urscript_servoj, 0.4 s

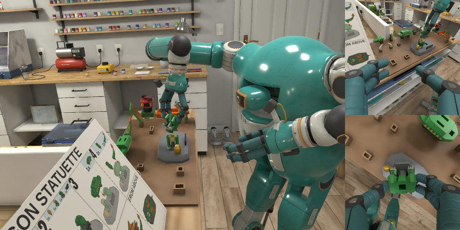R joints 94 63 -58 128 -87 96 -14, 386 -133 1028, 17 2 -98, 16 -99 1, 46, tips 0 -32 145, 12 32 146, -12 30 146. L joints 9 74 14 130 -64 51 -122, 383 202 1062, 36 -83 -43, -91 -41 4, 50, tips 0 34 146, 12 -33 147, -12 -33 147. Torso joints 466. Base. Camera 776 667 1372, -41 -84 -36, -89 45 -5
servoj([1.6321, 1.0913, -1.0123, 2.2280, -1.5241, 1.6681, -0.2366]) # right
rq_move(162) # right
set_thumb([0.000, -0.032, 0.145]) # right
set_index([0.012, 0.032, 0.146]) # right
set_middle([-0.012, 0.030, 0.146]) # right
servoj([0.1596, 1.2888, 0.2380, 2.2689, -1.1205, 0.8917, -2.1298]) # left
rq_move(153) # left
set_thumb([0.000, 0.034, 0.146]) # left
set_index([0.012, -0.033, 0.147]) # left
set_middle([-0.012, -0.033, 0.147]) # left
set_torso([0.466])
set_base([0.000, 0.000, 0.0000])

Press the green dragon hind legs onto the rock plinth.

servoj([1.6172, 1.1302, -1.0208, 2.2223, -1.4644, 1.7137, -0.5648]) # right
rq_move(192) # right
set_thumb([0.000, -0.002, 0.135]) # right
set_index([0.012, 0.008, 0.140]) # right
set_middle([-0.012, 0.007, 0.139]) # right
servoj([0.1596, 1.2897, 0.2406, 2.2695, -1.1197, 0.8920, -2.1291]) # left
set_base([0.000, 0.000, -0.0001])
